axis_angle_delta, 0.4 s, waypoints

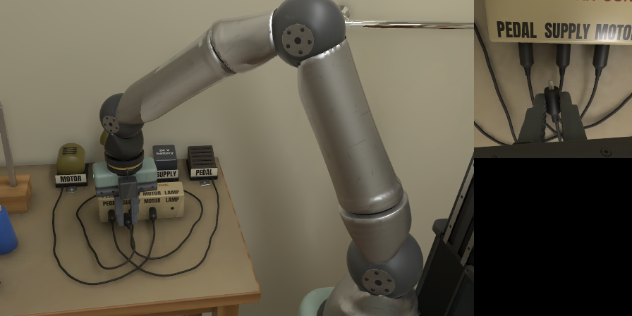R 440 -260 61, 0 0 -100, -99 -13 0, 14. Camera 425 537 701, -20 -82 -53, -98 19 8

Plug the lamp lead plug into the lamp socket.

position: -8.0 -2.1 -1.1; rotation: 0.01 0.07 -1.00 5.7; gripper: 0.0
